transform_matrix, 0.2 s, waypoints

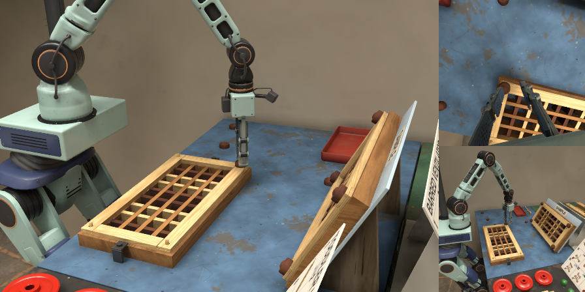R 431 209 88, 0 0 -100, 50 -86 0, 44. Base. Camera 941 -994 658, -40 83 -38, 91 42 -3
matrix: 0.864 0.504 -0.002 0.431 0.504 -0.864 -0.002 0.209 -0.003 0.001 -1.000 0.088; gripper: 0.044
base: 0.000 0.000 0.000

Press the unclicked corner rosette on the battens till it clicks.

matrix: 0.863 0.504 -0.002 0.433 0.504 -0.863 -0.004 0.204 -0.003 0.002 -1.000 0.082
